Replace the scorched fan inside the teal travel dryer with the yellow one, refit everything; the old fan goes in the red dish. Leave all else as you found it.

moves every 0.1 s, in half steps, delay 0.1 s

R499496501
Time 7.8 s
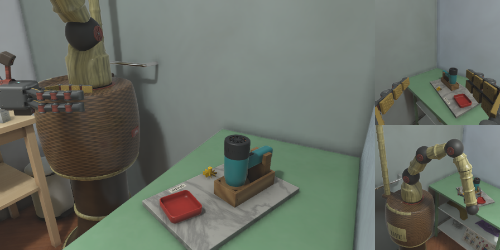C521 R441541411598507519520495402132e384439437

R506494503500500503500
R517492503501502507495
R538488505504502516500
R561482505508502526494
R579476504509504533500
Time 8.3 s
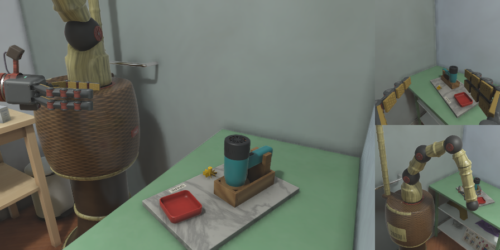C521 R449539411597518518519501402124e391432442

R590476504509506533494
R593476504508506534500
R595478503509508536493
R595480503509510536500
R596482504508512537494
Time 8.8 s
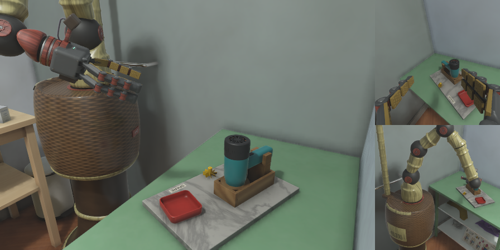C521 R475534411587546516510515402114e410416460

R595482503506512535500
R593484504507512533495
R588490504507512533500
R581492503504514533500
R564492502502512525500
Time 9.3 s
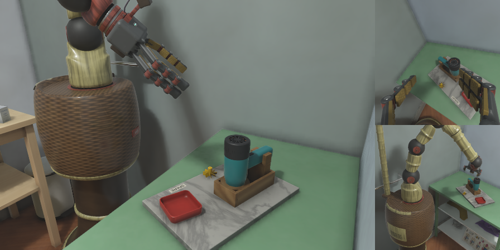C521 R500532412569571511492523403106e423409474

R541492502501508516500
R518494502500504508500
hold
hold
hold
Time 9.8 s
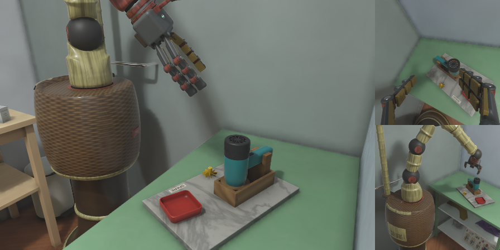C521 R506531412563577509487523404106e426408476

R500496503
hold
hold
R499494504
hold
R499494504
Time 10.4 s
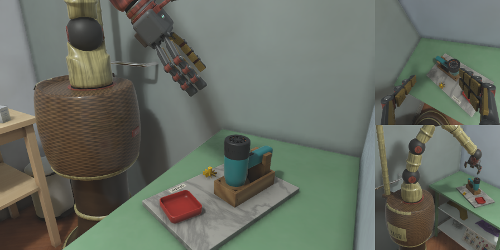C521 R506531412564577509487523403106e426408476

hold
hold
R504504499501502510496
R513510493501506521492
R521516488502510531500
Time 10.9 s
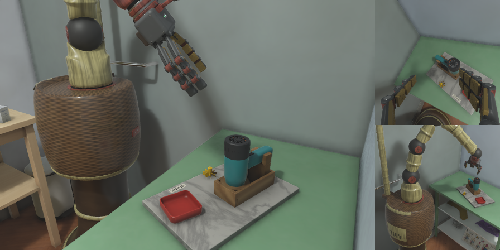C521 R508532411558581509483522404106e428408475

R527522485501512538486
R534528478499514540500
R540534475499514537491
R543542472499516537500
R544546471498520538491
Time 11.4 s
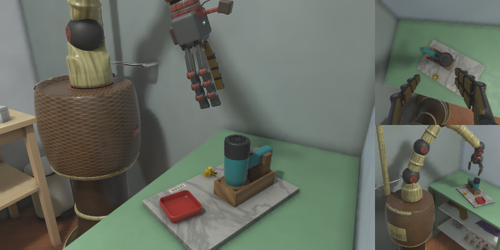C521 R518542405527596505465514408086e444415469

R544546474497520537500
R539542477495518532495
R526532483495514524500
R514518492497510514500
R506504497
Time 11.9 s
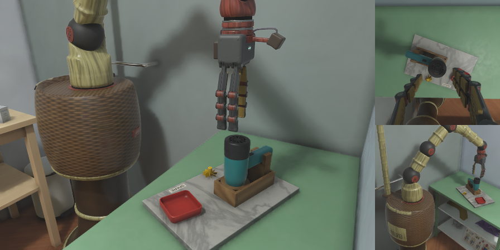C521 R528553399500600501449501414078e461428461

hold
R497496503499500499500
hold
R500498503
R503506503
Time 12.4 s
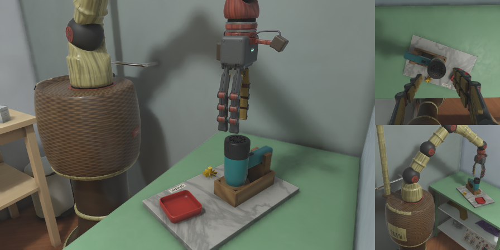C521 R528553398500600500449500414078e462429461

R506518503
R506532503
R503540503
R499542504
R497538503
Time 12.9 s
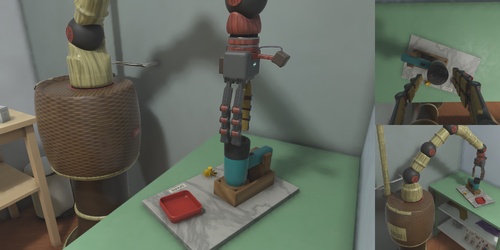C521 R529562398500600500449500414078e465433459

R497530503
R497518503500500500471
R500506503
hold
hold
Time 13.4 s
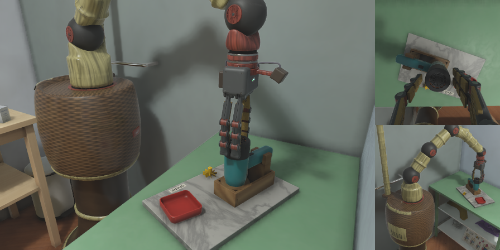C521 R529568398500600500449500414077e467436457

R497496503
hold
hold
hold
hold
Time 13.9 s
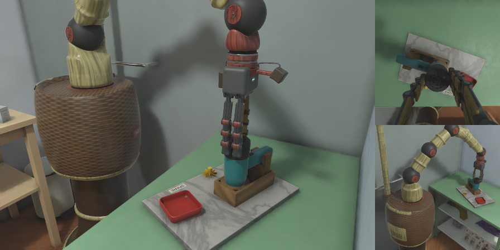C521 R529568398500600500449500414058e466436457

hold
hold
R497496503
hold
hold
R497500503499492501500
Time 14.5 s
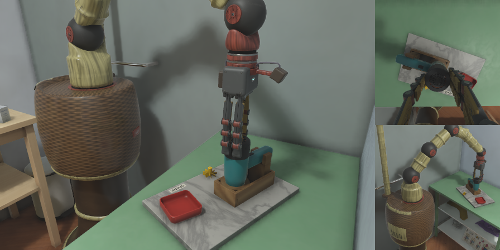C521 R529568398500600500449500414057e466436457

R497502503499480501500
R497502503500468500500
R497502503500460500500
R497502503499458501500
R497502503499462501500
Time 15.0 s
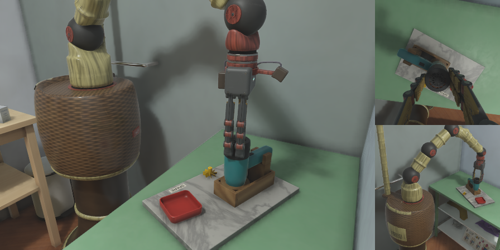C521 R529568398500600501471501404057e467436457

R497502503499476501500
hold
hold
R497502503500478500500
R497500503500452500500
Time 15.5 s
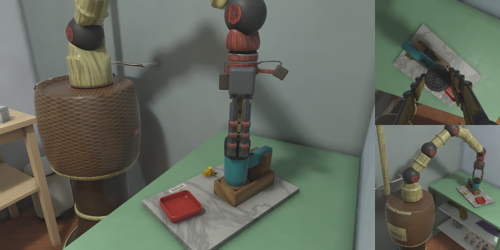C521 R529568398500600501487501401057e466436457

R497500506497426500500
R497500506497406500500
R497500503500396500500
R497500503500396500500
R497500503500396500500
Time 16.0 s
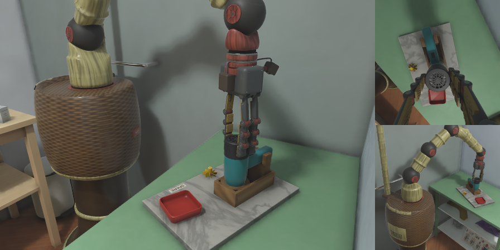C521 R529567398500600500561500421057e466436457

R499500504500396500500
R499498504500396500500
R499498504500396500500
R497498503500396500500
R497498503500396500500
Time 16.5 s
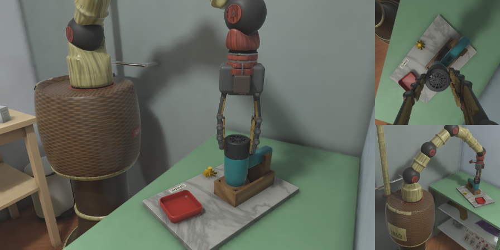C521 R529567398500600500600500506057e466436458

R497498503500396500500
R497498503500396500500
R497498503500398500500
R497498503501398501500
R499498504501396501500
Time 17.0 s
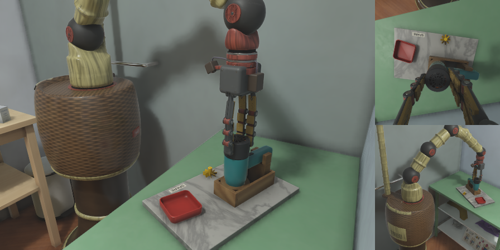C521 R529567398500600500551500586057e466436458

R497498503501396501500
R496498504500398500500
R496498504500398500500
R497498503501396501500
R497498503501396501500
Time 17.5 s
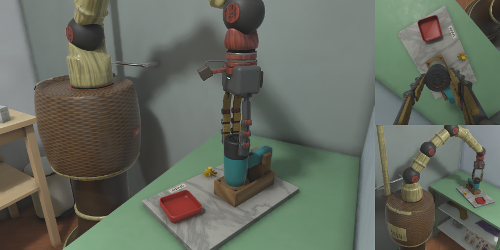C521 R529567398501600500457501590057e466436458

R497498503500398503500
R499498504499398501500
R497498503500398500500
R497498503501396501500
R497498503499396501500
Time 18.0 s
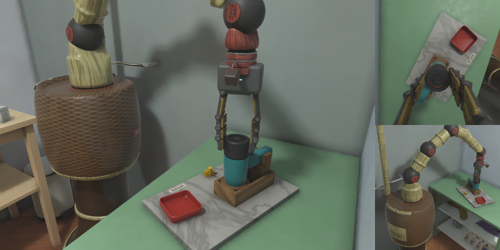C521 R529567398501600500401501515057e466436458

R497496503499400501500
R497496503499418501500
R497498503499442501512
R497498503499468501500
hold
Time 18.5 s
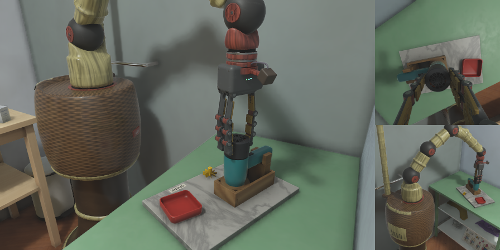C521 R529567399500600500417500444057e466436458

hold
hold
R500494503
R500494503500504500500
R499496501500524500500
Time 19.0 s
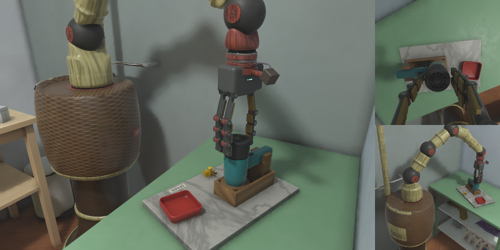C521 R529567399500600500418500443069e466436458

R499496501500548500500
R497496503500574500500
R499496504499596499500
R500496503499606499500
R499496501500606500500
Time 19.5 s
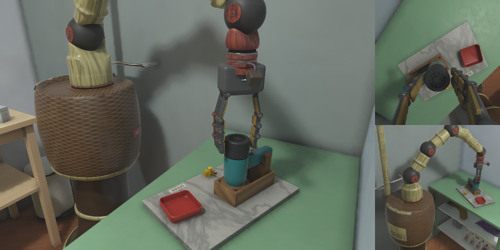C521 R529567399500600500400500503069e466436458

R499496501500606500500
R499496501499606499500
R500494503499606499500
R497494503500608500500
R497496503500608500500
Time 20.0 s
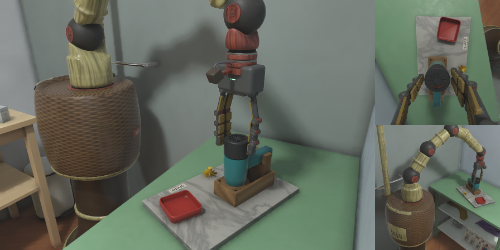C521 R529567399500600500449500586069e466436458

R499498501500606500500
R500496503500606500500
R499496501500606500500
R497496503499606499500
R497496503499606499500
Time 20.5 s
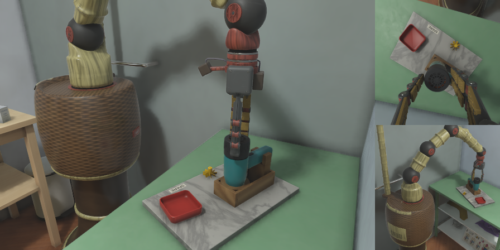C521 R529567398500600500546500589069e466436458

R499496504500606500500
R500496503500606500500
R499498501500608500500
R497496503500608500500
R497496503499606499500
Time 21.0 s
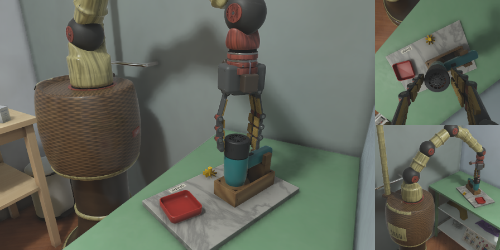C521 R529567398500600500598500518069e466437458

R499494504499606499500
R499496504500606500500
R499496501500606500500
R499498501499606499500
R499496501499606499500
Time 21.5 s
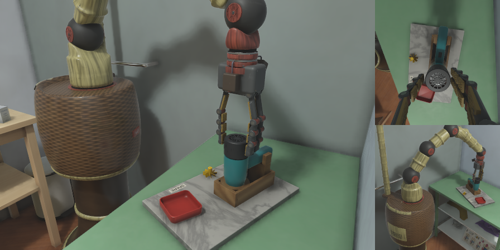C521 R529567399499600500567501426069e466437458

R499496504500606500500
R499496504500604500500
R499496501499594499500
R499496501499578499480
R497496503500558500500
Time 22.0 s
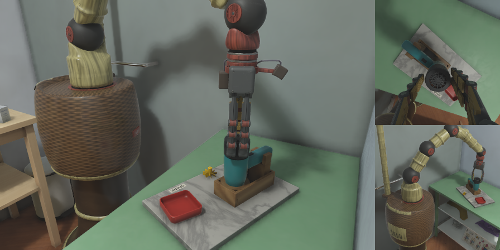C521 R529567398500600500470500405069e465437458

R500496503500540500500
R500496503499522499500
hold
hold
R499494501
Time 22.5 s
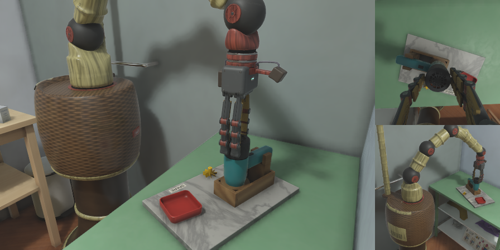C521 R529567399500600500447500415058e465437458

hold
hold
hold
hold
R499494501
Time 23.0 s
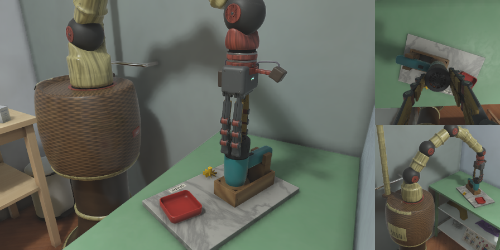C521 R529567399500600500447500415057e465437458

hold
hold
R497494503500478500500
R497494503500452500500
R497494503500426500500
R499494501500408500500
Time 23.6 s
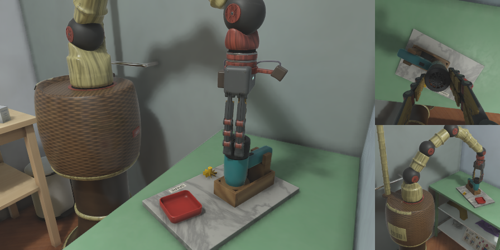C521 R529567398500600500478500403057e465437458

R499494501500398500500
R500494503500396500500
R499494504500398500500
R497494503500398500500
R497494503500396500500
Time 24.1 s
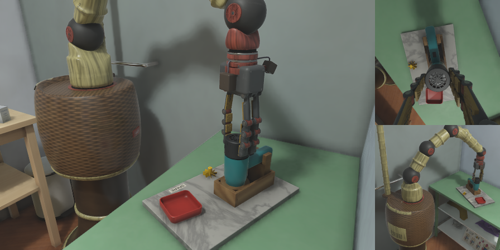C521 R529567398500600500567500426057e465437458

R497494503500396500500
R497494503500396500500
R497494503500396500500
R497494503500398500500
R500494503500398500500
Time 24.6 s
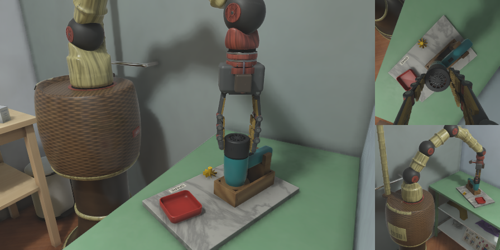C521 R529567398500600500599500515057e465437458

R500494503500396500500
R499494504500396500500
R497494503500398500500
R497494503500398500500
R497494503501396501500
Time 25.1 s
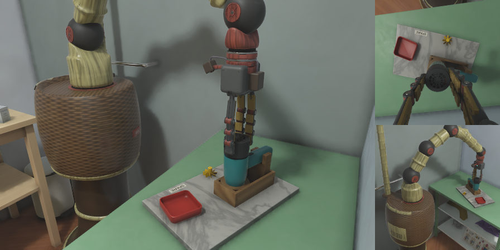C521 R529567398500600500543500590057e465437459

R497494503501396501500
R497494503501396501500
R497494503500396500500
R497494503500398500500
R497494503499398501500
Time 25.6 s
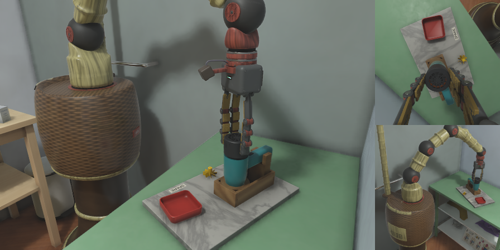C521 R529567398501600500449500586057e465437459

R497494503500396503500
R497494503500396503500
R497494503501396501500
R497494503500396500500
R497494503500398500500
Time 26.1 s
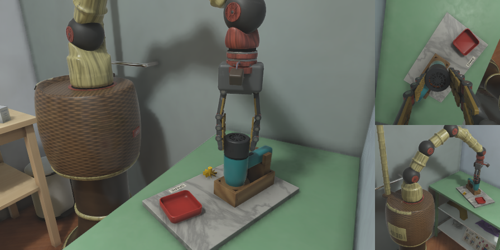C521 R529567398500600500400500505057e465437459

R497496503499400501500
R499498501499418501500
R500496503500440500500
R499488501500468500500
R497484503
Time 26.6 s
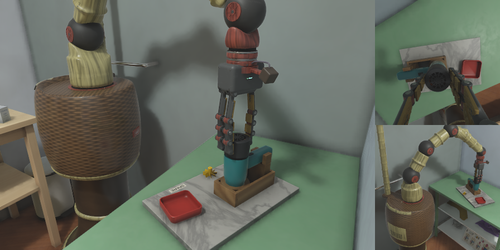C521 R529566398500600500418500443057e465437459

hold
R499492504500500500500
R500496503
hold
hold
